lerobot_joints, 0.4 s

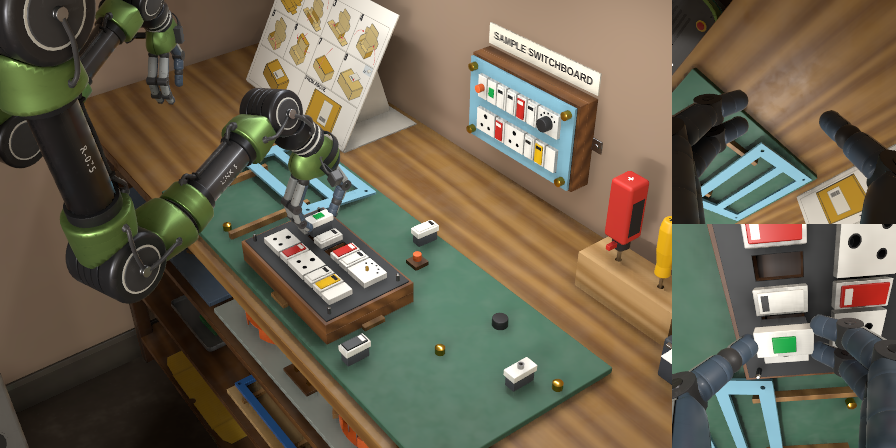R joints -21 0 105 -14 -69 -159, 505 -85 99, -1 -1 -100, -100 -1 1, 39, tips 0 -28 145, 12 28 146, -12 28 146. L joints 19 -2 119 -15 -80 -159, 461 386 166, 0 0 -100, 73 69 0, 56, tips 0 37 146, 12 -36 146, -12 -36 147. Torso joints 739. Base. Camera -131 -1194 1006, 42 69 -59, 83 -55 -6
{"right_j1.pos": -21.0, "right_j2.pos": 0.4, "right_j3.pos": 105.4, "right_j4.pos": -14.1, "right_j5.pos": -68.8, "right_j6.pos": -159.0, "right_grip.pos": 31, "right_thumb_x.pos": 0.0, "right_thumb_y.pos": -28.1, "right_thumb_z.pos": 144.6, "right_index_x.pos": 11.5, "right_index_y.pos": 28.4, "right_index_z.pos": 146.3, "right_middle_x.pos": -11.5, "right_middle_y.pos": 28.1, "right_middle_z.pos": 146.3, "left_j1.pos": 19.5, "left_j2.pos": -1.6, "left_j3.pos": 119.2, "left_j4.pos": -15.2, "left_j5.pos": -80.5, "left_j6.pos": -158.7, "left_grip.pos": 44, "left_thumb_x.pos": 0.0, "left_thumb_y.pos": 37.2, "left_thumb_z.pos": 145.7, "left_index_x.pos": 11.5, "left_index_y.pos": -35.7, "left_index_z.pos": 146.3, "left_middle_x.pos": -11.5, "left_middle_y.pos": -35.9, "left_middle_z.pos": 146.5, "t1.pos": 739.2, "forward.pos": 0.0, "left.pos": 0.0, "turn_left.pos": 0.0}

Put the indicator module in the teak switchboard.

{"right_j1.pos": -21.0, "right_j2.pos": 0.5, "right_j3.pos": 103.6, "right_j4.pos": -14.2, "right_j5.pos": -67.4, "right_j6.pos": -158.5, "right_grip.pos": 19, "right_thumb_x.pos": 0.0, "right_thumb_y.pos": -10.9, "right_thumb_z.pos": 139.2, "right_index_x.pos": 11.5, "right_index_y.pos": 13.4, "right_index_z.pos": 142.4, "right_middle_x.pos": -11.5, "right_middle_y.pos": 13.1, "right_middle_z.pos": 142.4, "left_j1.pos": 19.5, "left_j2.pos": -1.6, "left_j3.pos": 119.2, "left_j4.pos": -15.2, "left_j5.pos": -80.5, "left_j6.pos": -158.7, "left_grip.pos": 45, "left_thumb_x.pos": 0.0, "left_thumb_y.pos": 36.9, "left_thumb_z.pos": 145.8, "left_index_x.pos": 11.5, "left_index_y.pos": -36.1, "left_index_z.pos": 146.4, "left_middle_x.pos": -11.5, "left_middle_y.pos": -36.2, "left_middle_z.pos": 146.6, "t1.pos": 739.2, "forward.pos": 0.0, "left.pos": 0.1, "turn_left.pos": 0.0}
